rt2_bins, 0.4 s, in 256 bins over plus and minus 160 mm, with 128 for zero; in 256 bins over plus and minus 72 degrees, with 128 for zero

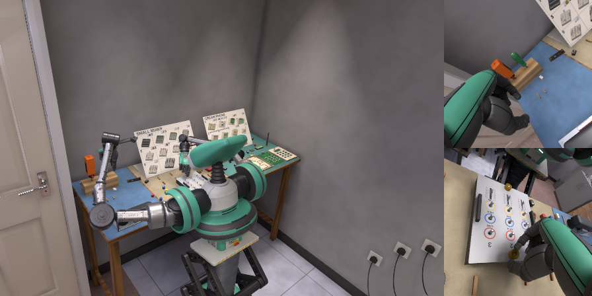R 543 -155 49, 1 2 -100, -90 44 0, 10, tips 15 29 124, 16 65 125, 7 43 74, -10 40 66, -21 39 60. L 472 329 291, 0 0 -100, -99 17 0, 18, tips 15 -24 125, 15 -70 125, 7 -43 74, -10 -40 66, -21 -39 60. Base. Camera -785 764 1065, 66 -60 -45, -63 -77 8

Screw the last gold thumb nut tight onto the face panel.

0 128 128 128 128 128 128 255 128 131 128 129 122 127 128 128 127 128 128 127 128 128 127 128 128 128 128 128 128 208 128 128 128 128 128 128 128 128 128 128 128 128 128 128 128 128 128 128
